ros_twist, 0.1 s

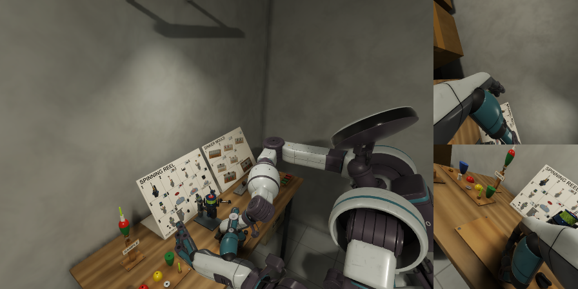R 560 261 4, 3 0 -100, 96 28 3, 7, tips 24 37 133, 27 75 135, 9 54 91. L 450 531 409, 68 -72 12, -72 -65 24, 119, tips 21 14 152, 30 -130 154, 6 -130 154. Base. Camera 170 866 817, 54 -73 -41, -81 -58 -3

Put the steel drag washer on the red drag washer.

right_twist: {linear: {x: 0.000, y: 0.000, z: 0.000}, angular: {x: 0.00, y: 0.00, z: 0.00}}
right_gripper: {position: 0.000}
right_thumb: {thumb_x: 0.000, thumb_y: 0.000, thumb_z: 0.000}
right_index: {index_x: 0.000, index_y: 0.000, index_z: 0.000}
right_middle: {middle_x: 0.000, middle_y: 0.000, middle_z: -0.010}
left_twist: {linear: {x: 0.000, y: 0.000, z: 0.000}, angular: {x: 0.00, y: 0.00, z: 0.00}}
left_gripper: {position: 0.119}
left_thumb: {thumb_x: 0.000, thumb_y: 0.000, thumb_z: 0.000}
left_index: {index_x: 0.000, index_y: 0.000, index_z: 0.000}
left_middle: {middle_x: 0.000, middle_y: 0.000, middle_z: 0.000}
cmd_vel: {linear: {x: 0.000, y: 0.000}, angular: {z: 0.00}}
